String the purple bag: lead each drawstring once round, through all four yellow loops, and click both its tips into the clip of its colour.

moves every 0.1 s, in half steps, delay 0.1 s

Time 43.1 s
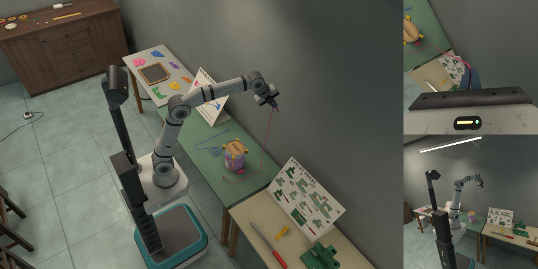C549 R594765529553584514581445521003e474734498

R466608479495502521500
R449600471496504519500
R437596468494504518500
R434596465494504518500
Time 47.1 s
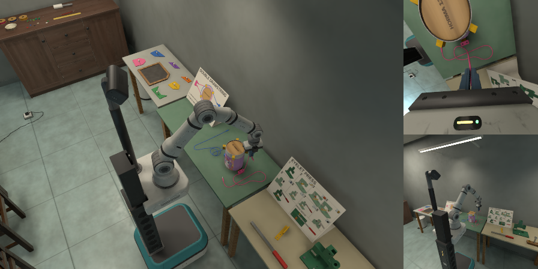C549 R572866527500600500598500522003e502750507

R489504509500560500500
R493506507500560500500
R493504507500560500500
R494504505500560500500
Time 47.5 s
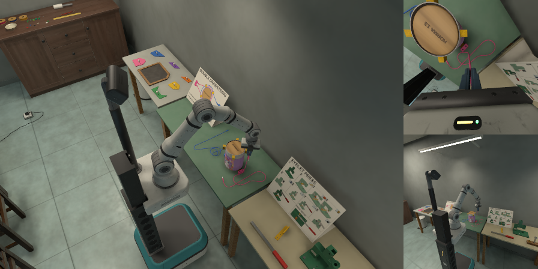C549 R570867530500600500598500480003e501749508

R495504504500560500500
R495506504500560500500
R495506504500562500500
R494504505500572500500
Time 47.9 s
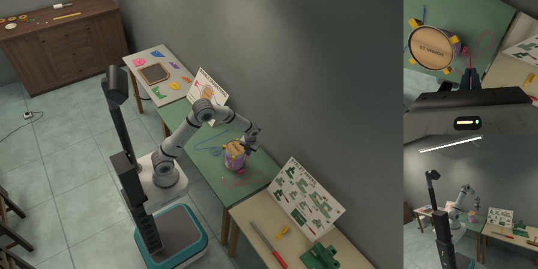C549 R568868531500600500581500441003e501749509

R494506505500580500500
R494506505500578500500
R494506505502570501500
R494504505502564501500
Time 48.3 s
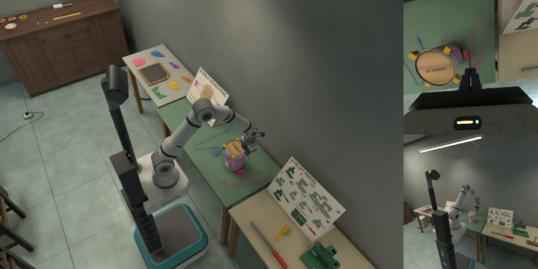C549 R567869532500600499540499408003e501749509

R494504505500560500500
R493504507500560500500
R493506510501560498500
R492506511501560498500
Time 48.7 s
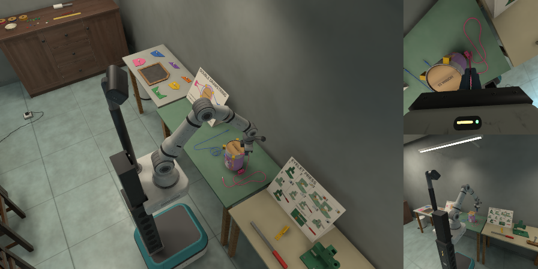C549 R566870533500600500497500400003e501749510

R490506515500560500500
R485508521500560500500
R479510529500556500500
R466512552500534500500
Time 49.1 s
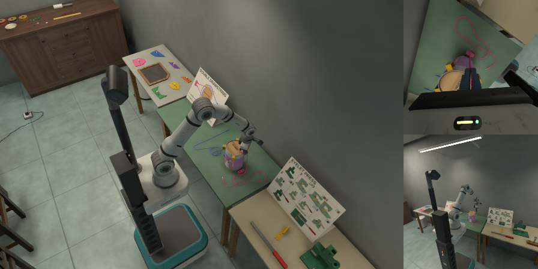C549 R564872536500600500455500411003e500749512

R456514569500508500500
R454514575500476500500
R460512567500454503500
R461510558498442506500
